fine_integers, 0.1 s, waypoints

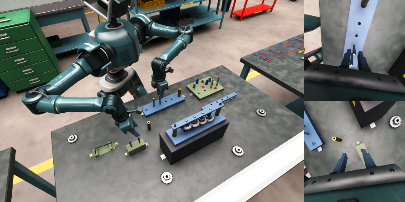R 389 -353 129, 24 24 -94, 71 -71 0, 46. L 356 -69 104, 1 1 -100, 85 -52 0, 22. Base. Camera 722 -667 779, -41 56 -72, 84 54 -6
38887,-35328,12880,-27490,-11390,-4743,4613,35595,-6931,10391,-27351,-15394,-181,2183,0,0,0

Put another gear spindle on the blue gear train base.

38887,-35267,12840,-27494,-11391,-4739,4613,36951,-5174,11894,-27331,-15402,-177,2183,-1,35,-7
